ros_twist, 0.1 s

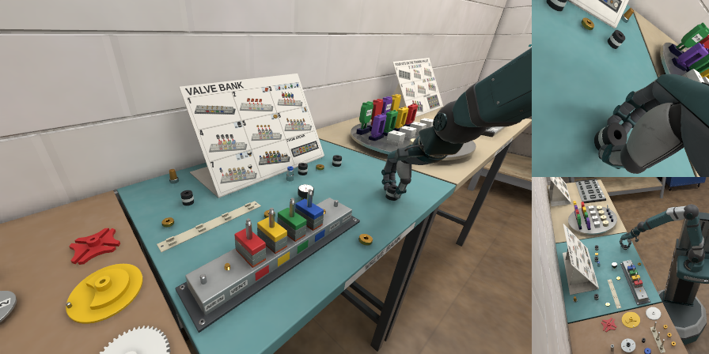R -25 -519 27, -1 -1 -100, -18 -98 1, 22, tips 15 27 124, 24 64 125, 6 63 125. Base. Camera 399 -56 360, -17 -86 -47, -98 21 -2

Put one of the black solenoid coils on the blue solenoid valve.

twist: {linear: {x: 0.024, y: 0.005, z: 0.102}, angular: {x: 0.00, y: 0.00, z: 0.00}}
gripper: {position: 0.007}
thumb: {thumb_x: 0.000, thumb_y: 0.000, thumb_z: 0.000}
index: {index_x: 0.000, index_y: 0.000, index_z: 0.000}
middle: {middle_x: 0.000, middle_y: 0.000, middle_z: 0.000}
cmd_vel: {linear: {x: 0.000, y: 0.000}, angular: {z: 0.00}}
